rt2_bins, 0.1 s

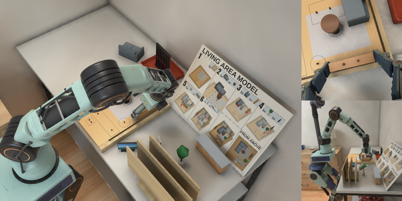R 487 -40 56, 4 37 -93, 100 -10 0, 110. Base. Camera -66 -618 1143, 43 43 -79, 72 -70 1

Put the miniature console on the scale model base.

0 128 128 128 128 128 128 48 128 128 128
